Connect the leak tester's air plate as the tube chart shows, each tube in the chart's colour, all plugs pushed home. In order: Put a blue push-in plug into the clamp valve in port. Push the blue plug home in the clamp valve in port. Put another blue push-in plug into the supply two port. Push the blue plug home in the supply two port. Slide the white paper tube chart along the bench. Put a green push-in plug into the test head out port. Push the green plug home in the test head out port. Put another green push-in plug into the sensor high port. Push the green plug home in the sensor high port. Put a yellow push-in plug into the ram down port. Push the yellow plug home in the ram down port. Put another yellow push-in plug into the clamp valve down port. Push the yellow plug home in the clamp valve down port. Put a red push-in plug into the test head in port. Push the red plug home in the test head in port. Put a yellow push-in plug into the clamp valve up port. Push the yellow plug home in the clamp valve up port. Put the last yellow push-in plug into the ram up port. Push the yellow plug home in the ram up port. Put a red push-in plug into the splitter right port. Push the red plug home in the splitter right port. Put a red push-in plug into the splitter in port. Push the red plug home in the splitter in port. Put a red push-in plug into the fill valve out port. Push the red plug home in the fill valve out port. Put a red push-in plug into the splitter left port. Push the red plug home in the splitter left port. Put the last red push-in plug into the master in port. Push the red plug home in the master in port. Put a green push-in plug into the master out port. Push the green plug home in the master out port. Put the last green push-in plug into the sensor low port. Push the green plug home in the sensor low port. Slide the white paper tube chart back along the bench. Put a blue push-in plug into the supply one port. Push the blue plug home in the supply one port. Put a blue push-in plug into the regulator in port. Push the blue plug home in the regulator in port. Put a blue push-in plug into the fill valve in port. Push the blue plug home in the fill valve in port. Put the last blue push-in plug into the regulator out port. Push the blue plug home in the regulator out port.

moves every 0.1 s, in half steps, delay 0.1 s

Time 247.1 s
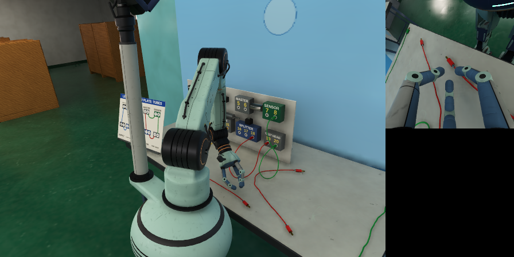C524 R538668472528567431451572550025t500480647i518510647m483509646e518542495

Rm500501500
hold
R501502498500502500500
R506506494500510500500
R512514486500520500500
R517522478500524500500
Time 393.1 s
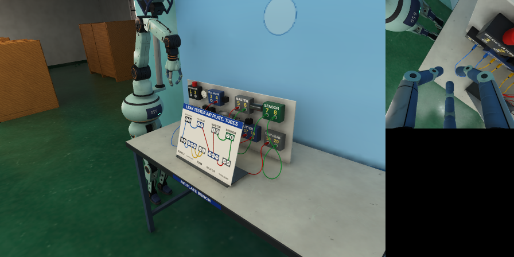C524 R461594639490598519573520434029t500477646i520511646m480511646e417508694

B505514485
B503509490
B502504495
hold
hold
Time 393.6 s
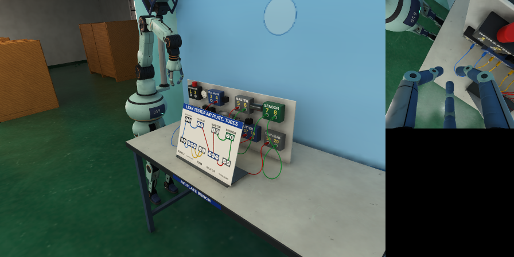C524 R463594638491598519569520431029t500477646i520511646m480511646e422508695

hold
hold
R509488511498498499500i499500500m501499500
R519476521498498496500t500508497i490494495m510494495
R534470539498494496500t500503500i498499500m502499500
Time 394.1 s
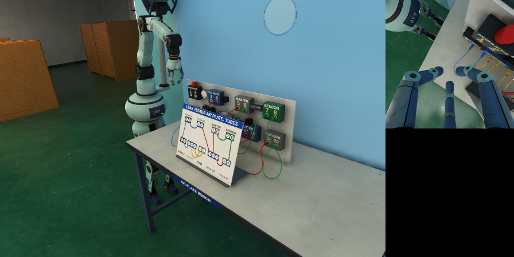C524 R464593639491598519570519431028t500477646i519511646m481511646e422508696

R547470554498488496500t500509496i488493494m512493494
R561474569500484497500t500497501i503502502m497502502
R567478575501482498500t500507497i492495496m509495496
R570486580502480501500t500495502i506503503m495503503
R570496580502480501500t500497502i505503503m495503503
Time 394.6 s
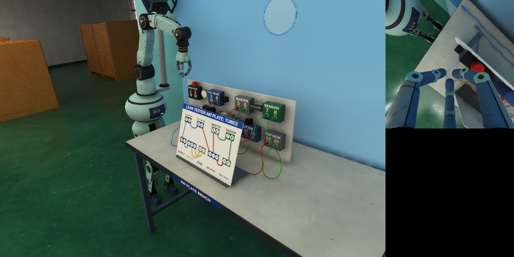C524 R479586656491598516579517441010t500485644i510506643m490506643e423505704

R569508582503480502500
R566520579506480505500
R564534576511482505500
R559548572513486507500
R551564569514490508500
